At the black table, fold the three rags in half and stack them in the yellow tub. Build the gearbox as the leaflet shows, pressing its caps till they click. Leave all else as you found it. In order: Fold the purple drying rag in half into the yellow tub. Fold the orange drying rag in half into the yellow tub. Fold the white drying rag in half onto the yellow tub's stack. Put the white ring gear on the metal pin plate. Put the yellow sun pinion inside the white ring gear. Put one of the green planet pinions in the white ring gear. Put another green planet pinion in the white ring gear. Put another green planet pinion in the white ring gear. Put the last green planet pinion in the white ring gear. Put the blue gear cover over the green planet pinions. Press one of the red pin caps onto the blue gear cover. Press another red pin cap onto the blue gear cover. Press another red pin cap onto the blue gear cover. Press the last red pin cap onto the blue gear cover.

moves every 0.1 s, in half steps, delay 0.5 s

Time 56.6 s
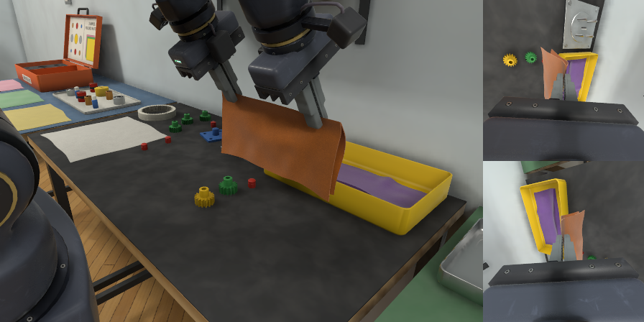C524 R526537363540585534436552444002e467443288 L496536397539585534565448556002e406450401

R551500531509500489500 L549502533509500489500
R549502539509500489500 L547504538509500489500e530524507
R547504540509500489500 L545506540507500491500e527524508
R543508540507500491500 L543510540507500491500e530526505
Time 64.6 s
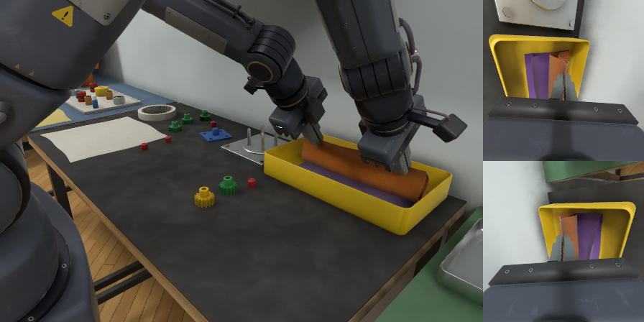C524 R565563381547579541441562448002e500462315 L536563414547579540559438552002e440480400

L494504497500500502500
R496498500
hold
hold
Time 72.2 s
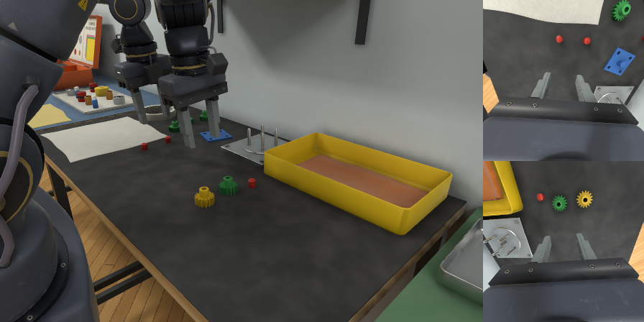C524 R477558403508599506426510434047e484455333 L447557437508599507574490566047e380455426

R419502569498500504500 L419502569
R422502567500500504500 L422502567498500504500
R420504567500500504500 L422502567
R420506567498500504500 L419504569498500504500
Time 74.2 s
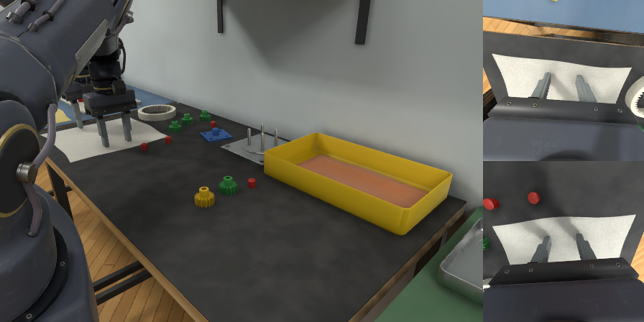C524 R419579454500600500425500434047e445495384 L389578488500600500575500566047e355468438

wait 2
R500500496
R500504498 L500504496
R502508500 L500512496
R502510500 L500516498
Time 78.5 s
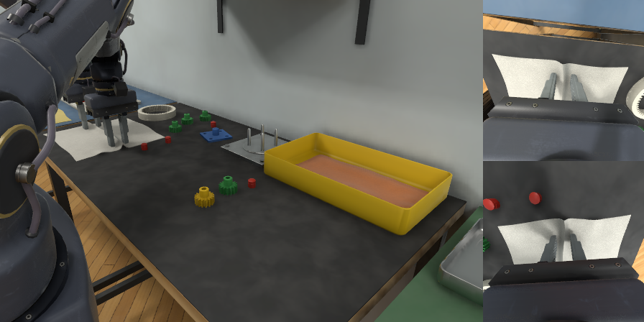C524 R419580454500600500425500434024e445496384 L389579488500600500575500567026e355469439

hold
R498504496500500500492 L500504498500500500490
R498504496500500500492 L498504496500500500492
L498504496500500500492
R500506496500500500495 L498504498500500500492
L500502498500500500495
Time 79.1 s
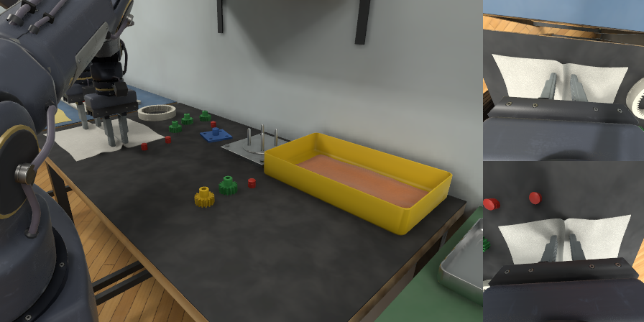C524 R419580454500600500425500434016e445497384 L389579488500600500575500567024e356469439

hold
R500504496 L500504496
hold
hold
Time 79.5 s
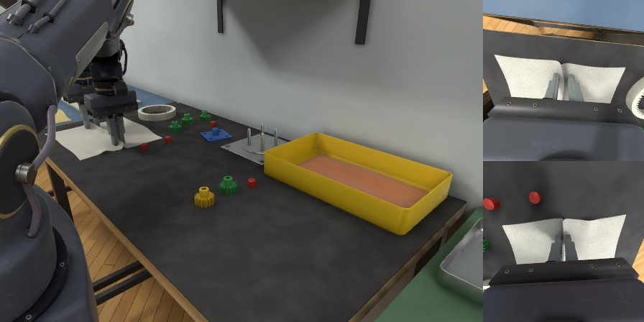C524 R419580454500600500425500434002e445496384 L389579488500600501575500567009e356469439

R500506496
hold
hold
hold
hold
hold
hold
hold
R500504496
hold
R500506496
hold
hold
hold
hold
hold
hold
hold
hold
R500504496
hold
R500506496
hold
hold
hold
hold
hold
hold
hold
hold
R500504496
hold
R500506496
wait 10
R500488496 L500486496
R500468496 L500468496
R500442498 L498444498
R500428496 L498428496
R500420496 L498420498
R498422496 L500422498498500500500
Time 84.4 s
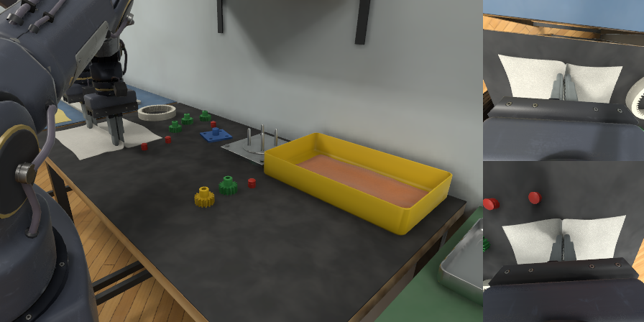C524 R419580454500600500425500434002e445496384 L389579488500600501575500567003e356469439

R500422496 L500422498
R500424496 L500424496
R501424494500500498500 L501424494500502498500
R503426490502498498500 L503426490502502496500
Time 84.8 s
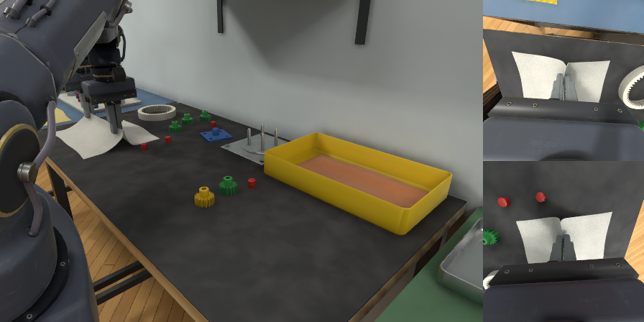C524 R419570454500600500425500434002e445491382 L389570488500600501575500567003e355464434

R512432479502498496500 L512432481502500496500
R525446466504500496500 L523446466504500496500
R540466453504502496500 L538466453502500496500
R549478444502500496500 L547478446502500496500
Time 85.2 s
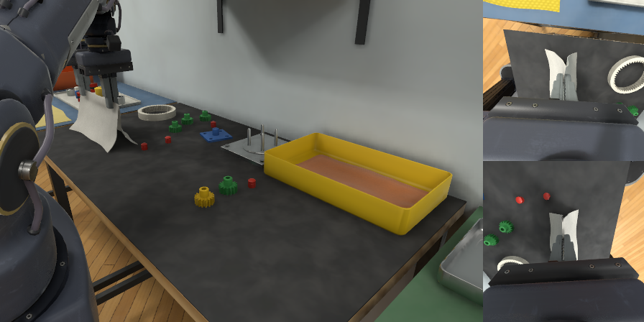C524 R419552454500600500425500434002e444484379 L389552487500600500575500567003e353457426

R553488443502500496500 L553488443502500496500
R553492443502500496500 L551492442504500496500
R554494441502500496500 L551494442
R552494440502500496500e545464448 L553494443502500496500
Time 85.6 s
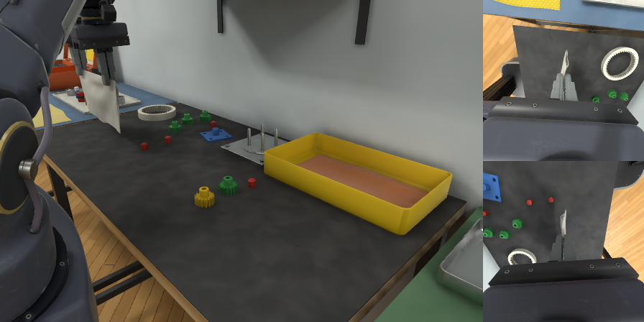C524 R421540450502600502426503433002e446477375 L392540484502600502575497566003e353453420

R553494443502500496500 L553494443502500496500
R553496443 L554496441502500496500
R556496441502500496500 L554496441
R556496441 L554496441502500496500
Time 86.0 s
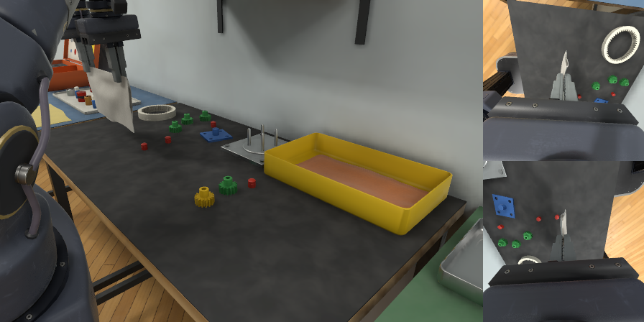C524 R432537440505600504425506434002e456465364 L402537473505600504575494566003e354449414

R553496443502500496500 L553496443502500496500
R553498443 L554496441502500496500
R553498443502500496500 L553498443502500498500
R556498441 L556498441502500496500
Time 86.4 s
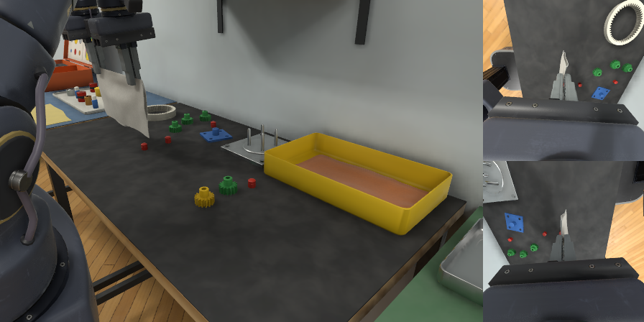C524 R443536428507600506426509434002e465458353 L413536462507600506575491566003e355448411

R554496441502500496500 L553498443502500496500
R553496443502500496500 L553496443502500496500
R553498445502500496500 L553496445504500496500
R553498445502500496500 L553498445504500496500
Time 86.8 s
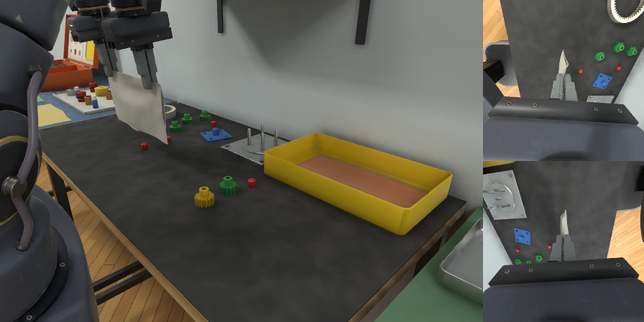C524 R454536417509599508426512434002e470452341 L424536450509599507574488566003e356447410

R553498445504500496500 L553498445502500496500e530508521
R557498445505500494500 L555498445503500494500e536508521
R557498447505500494500 L555498447505500494500e541508518
R557498447505500492500 L557498447505500494500
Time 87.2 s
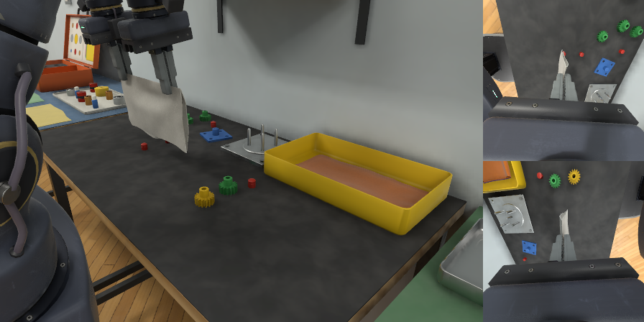C524 R468536404512599510426515434002e475448325 L438535437512599510574485565003e362447413

R557498447505502492500 L557498447507500493500
R557498449505502492500 L559498449507500493500
R561498451507500493500 L561498449507502491500
R560498453507500491500 L560498453507500491500
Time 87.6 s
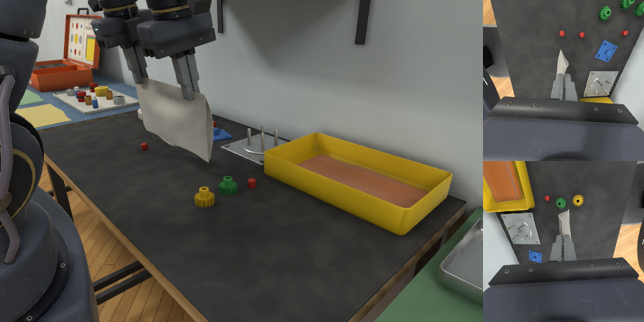C524 R478536395514598512427519434002e475446316 L448535428514598512573482565003e367448416

R562498453509500489500 L560498455509500489500
R562500455509500489500 L562500455509500489500
R566500458511500487500 L566500458509500487500
R566498462511500485500 L566500462511500487500
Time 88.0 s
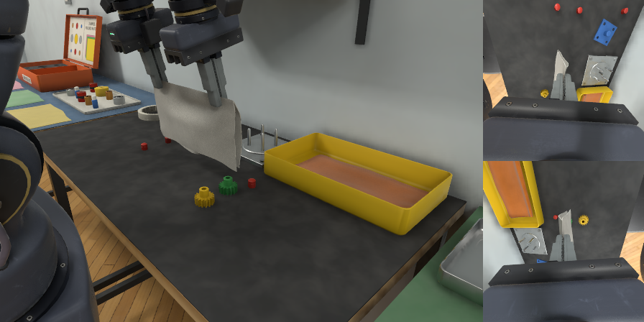C524 R492536383519597516427525436002e474444302 L462535416519597517572475564003e380450418

R568498462511500485500 L568498462513500485500
R568498464511500485500 L566498464513500485500
R569500466513500485500 L568498464514500483500
R567498468513500485500 L569500468514500483500
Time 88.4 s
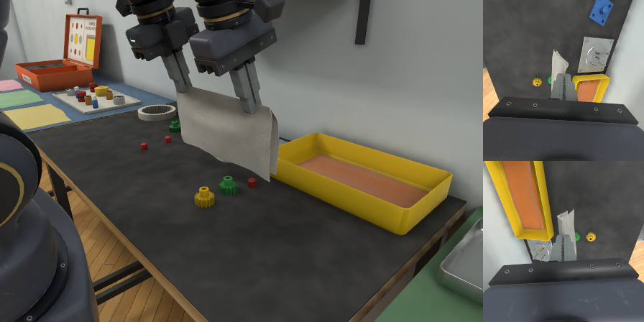C524 R503536375525594522429533437002e471444295 L473535408525594522571467562003e389451417

R571498470514500483500 L573498472514502483500e559520473
R574498479514500483500 L572500478513502485500
R575500491514500483500 L573500491514500483500
R574498505514500483500 L574500505514500483500
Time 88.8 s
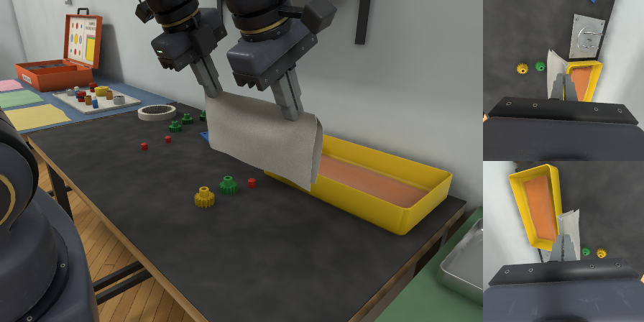C524 R518536367534589530433545441002e468444289 L488535400534589530567455559003e402453412

R568498522513500485500 L570498524511500485500
R565500538511500487500 L563500540511500487500
R560504548509502487500 L558504547509500487500
R556508549509500489500 L556512547509500489500
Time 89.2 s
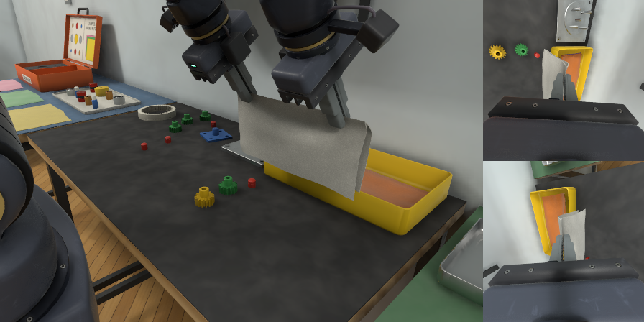C524 R533536362543582538439558445002e468444288 L503535395543582538562443554003e414457406

R550518547507500491500 L552522547507500491500
R549530541505500494500 L548532543
R535528533502500496500 L533530533502500496500e527534514
R524520520 L520522524e519526512
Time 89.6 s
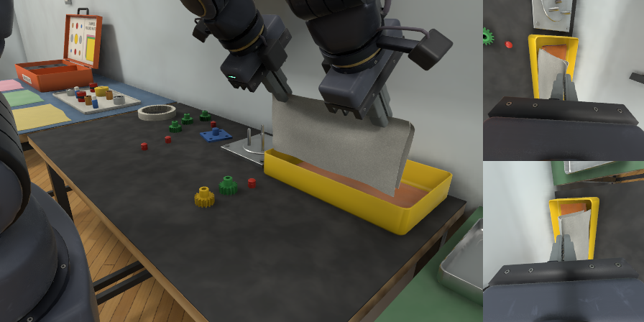C524 R548536366551573545445568451002e476446294 L518536399551573545555432549003e423462402

R509508511502500498500 L509508511
R502502502
hold
L498498500
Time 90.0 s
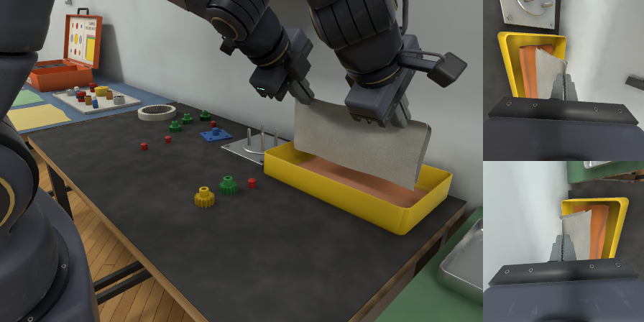C524 R560541376555568549450573454002e484449307 L530541409555568548551427545003e430468403

hold
hold
R496498502 L496498502
R494496503 L494500503
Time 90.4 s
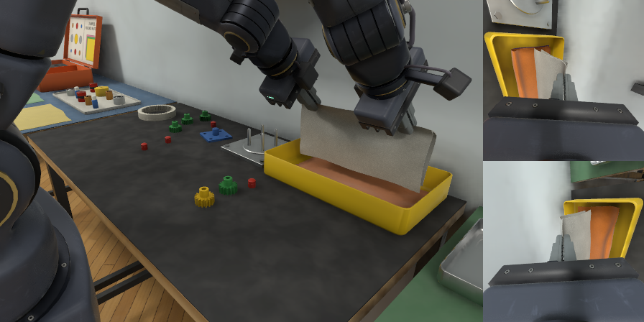C524 R563544379556567549450574455002e486451312 L533544412555567549550426545003e432472404

hold
hold
hold
hold
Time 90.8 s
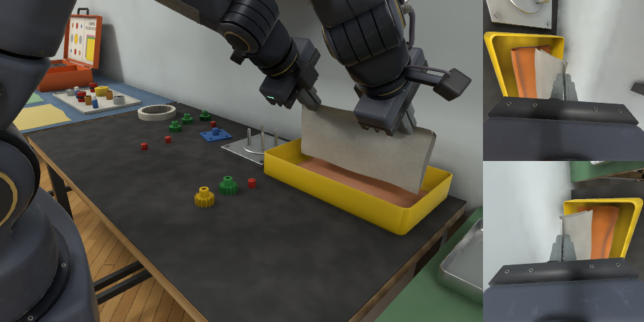C524 R563544379556567549450574455002e486451313 L533544412555567549550426545003e432472404

hold
hold
hold
hold
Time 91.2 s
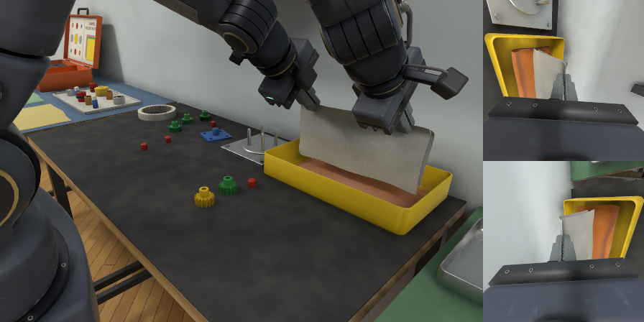C524 R563544379556567549450574455002e486451313 L533544412555567549550426545003e432471404

hold
hold
hold
hold
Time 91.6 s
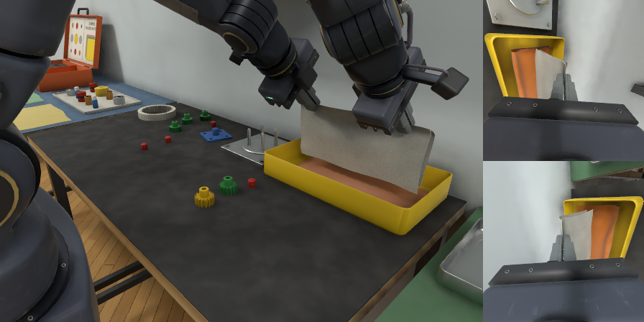C524 R563544379556567549450574455002e486451313 L533544412555567549550426545003e432471404

hold
hold
hold
hold
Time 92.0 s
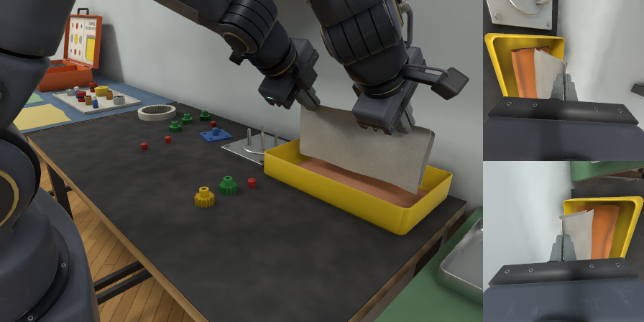C524 R563544379556567549450574455002e486451313 L533544412555567549550426545003e432471404

hold
R504500504 L504498504
R511502509 L511500511502502498500
R519504516502500498500 L520504518
R524504520 L524506522502500498500
R526504522 L526504524
R526502520502502498500 L528504525502500498500
R526502522 L528502525
R526500524502500496500 L526502524502500496500
R528502525 L526502524
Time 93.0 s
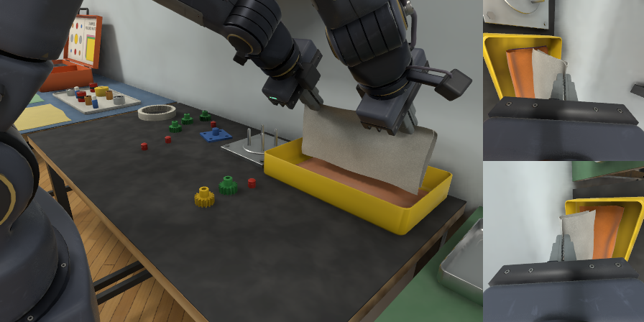C524 R565545381556567550450575456002e488452314 L535544414556567549550425544003e433473405

R524502522 L524504522
R518500518500500498500 L518500520
R513500513 L513498513
L505498509
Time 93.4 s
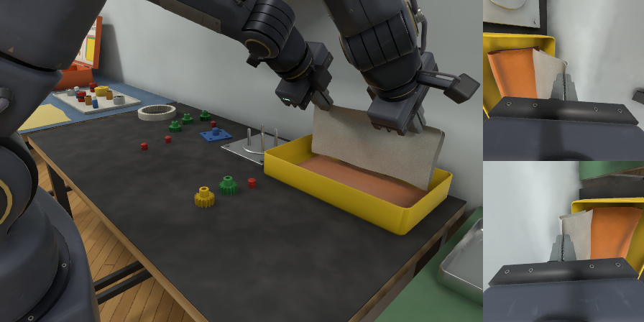C524 R571546386556566550450575457002e493456316 L541546419556566550550425543003e437478405

R500498502 L500498502502500498500
hold
hold
hold
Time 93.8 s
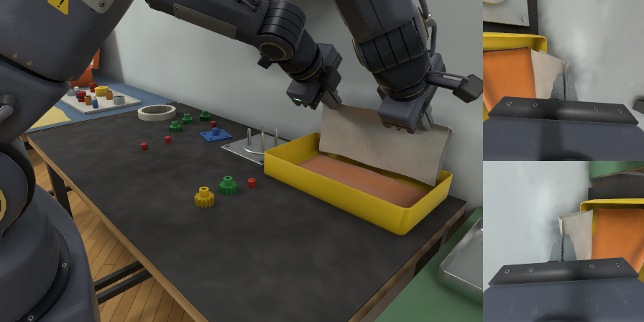C524 R577547391557565550452576457002e498461318 L547547424557565550549424543003e440484405

hold
R494502497 L494504497498500502500
R490506495500500502500 L490508495496500502500
R487512493498500504500 L487514493496500504500
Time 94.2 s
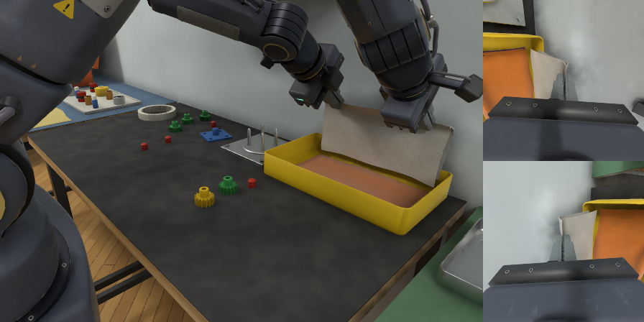C524 R578547391557565550452576457002e498461318 L548547425558564551548423542003e440484405

R485514491495500506500 L485516491495500506500
R483516488495500506500 L483518488495500506500
R483516488495500506500 L483518488493500505500
R481516488495500506500 L481516486493500505500
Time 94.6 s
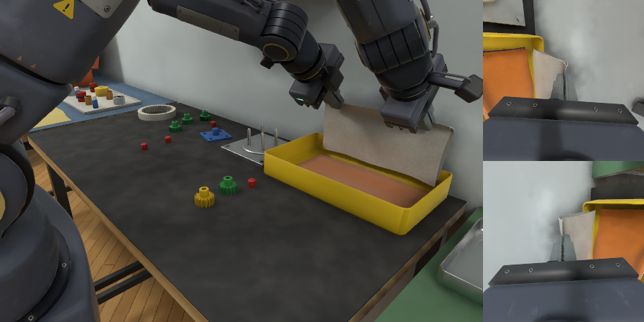C524 R578547391557565550452576457002e498461319 L548547425557564551548423542003e440484405

R481516486495500506500 L481516486495500506500
R481516486495500506500 L481516484495500506500
R481514486495500506500 L481514486495500506500e499506510
R481514486496500504500 L481514488495500506500
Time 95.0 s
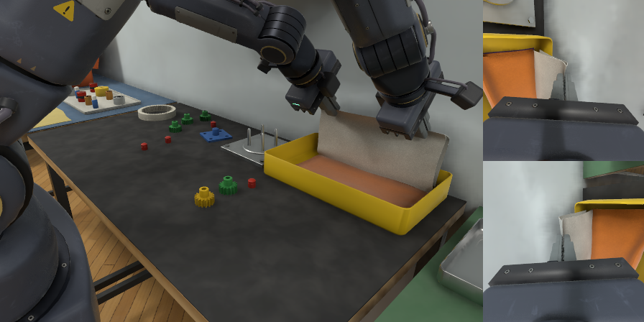C524 R575550389555568549449574455002e499462317 L545551423555568548551427545003e440484406

R481516486496500504500 L481516488495500506500
R483516488496500504500 L483518486496500504500
R483516488495500506500 L483516486496500504500
R483518488495500506500 L483516488496500504500
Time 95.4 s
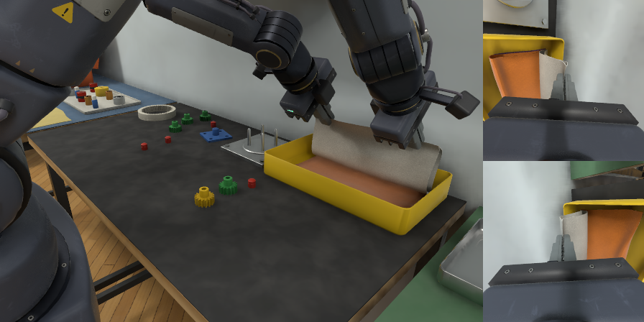C524 R572554387552572547446570453002e500462315 L542554420552572546554431548003e439484407

R483518486496500504500 L483516488496500504500
R483518486496500504500 L483518488495500506500
R483516488496500504500 L483518486
R483516488498500504500 L483518488498500504500
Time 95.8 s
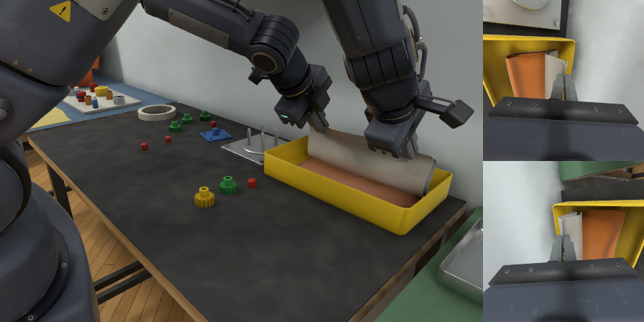C524 R569558384550575544444567451002e499461315 L539558417550575543556434550003e439484408

R483518488498500504500 L483516488496500504500
R483518488496500504500 L483518488496500504500
R483518488496500504500 L483516488498500504500
R483516488498500504500 L483518486498500504500
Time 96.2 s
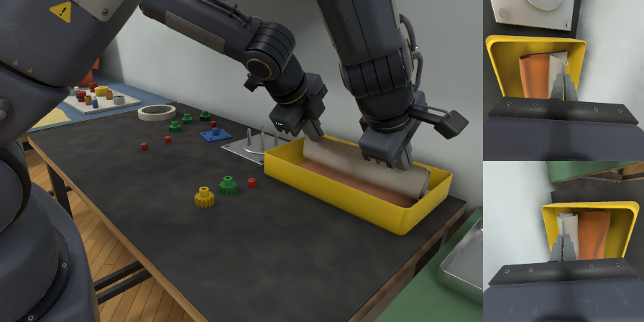C524 R566562381547578542442563449002e500462315 L536562415547578541558438552003e439484408

R483516488498500504500 L483518486496500504500
R483518488 L485518489
R483518488496500502500 L485516489498500504500
R487514493498500502500 L487514491
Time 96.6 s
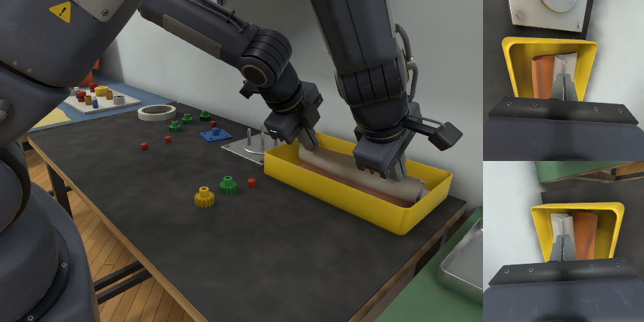C524 R563566379545580540440560447002e500462315 L533566412545580539560440553003e439484409

R491508493498500502500 L491508493498500502500
L494504497
R496500500
hold
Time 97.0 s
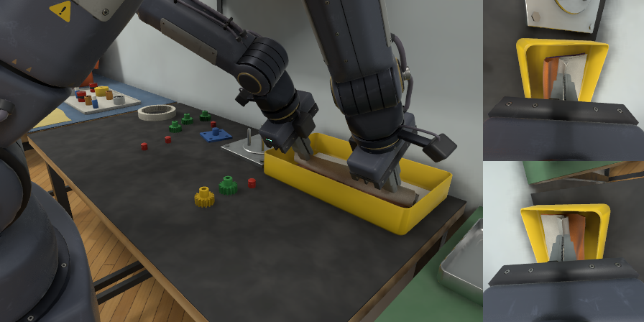C524 R560570376543582539439558446002e500462316 L530570410543582537561443555003e439484409

hold
R496498500
R492498495498500502500 L494498495500500502500
R489498493495500506500 L491498493498500504500
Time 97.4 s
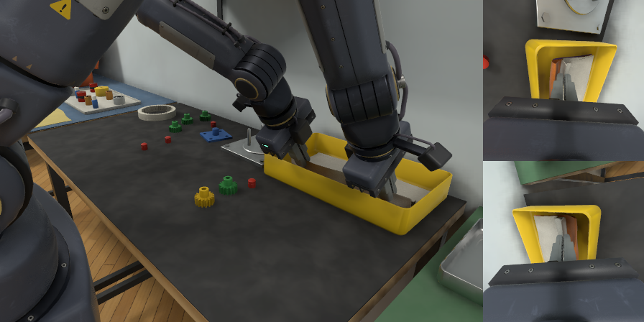C524 R559572375542583537438556445002e500462317 L529572408542583536562445555003e439485409

R491498493495500506500 L491498493498500504500
R494498495
L496500500
hold
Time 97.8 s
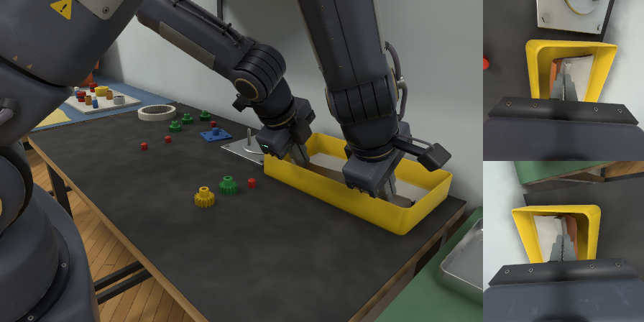C524 R558572375542583537438556445002e500462318 L529572408542583536562445555003e439485409

hold
R498498500500500500512 L498498500500500500511
hold
hold
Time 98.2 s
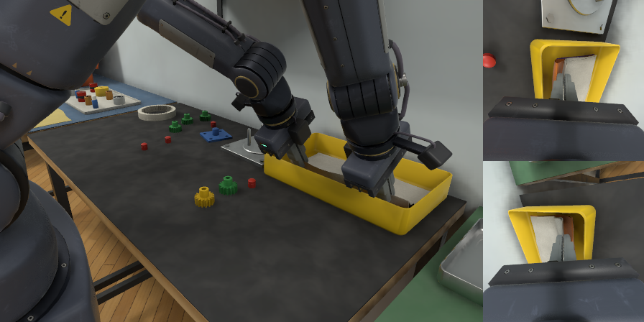C524 R557572374540585535436553444002e501463314 L528573407540585535564447556003e439485409

hold
hold
hold
hold
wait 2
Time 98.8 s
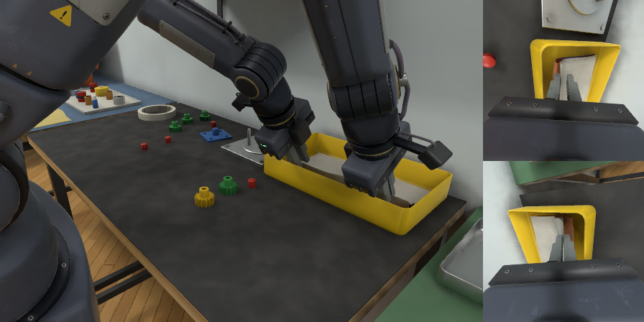C524 R557572374539585535436553444009e501463314 L528573407540585535564447556014e439485409

hold
R496498500 L496496500
R494494497 L494492497
R490488495 L490488495
R487482493 L487484491498500500500
R485478491498500502500 L485480489498500502500
R485476489 L485476491498500502500
R487476489498500502500 L485476489498500502500
R485478491498500504500 L487476491498500504500
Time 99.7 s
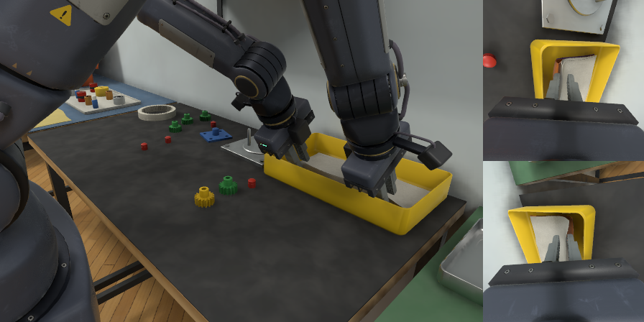C524 R557572373539585535436553444014e500462313 L527572407540585535564447556014e439484409

R487476491496500504500 L487476491496500504500
R489476491495500506500 L489476491495500506500
R489474493495500506500 L487476493495500506500
R489474491495500506500 L489474493495502506500e493498511
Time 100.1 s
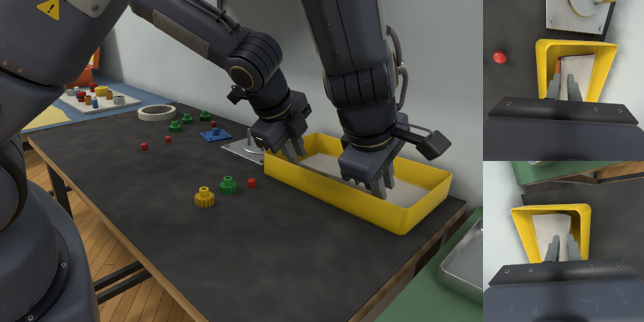C524 R555568371539586534436552443014e498459309 L525568405539586534564448557014e436480409

R489476491496500504500 L489476493495500506500
R490480495496500504500 L490480495496500504500
R492486497 L492486495
R494492497
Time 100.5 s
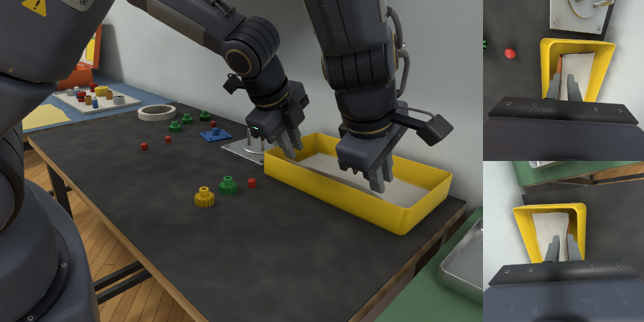C524 R552563369536588532434548442014e496458304 L523563403536588532566452558014e435478409

hold
hold
hold
hold
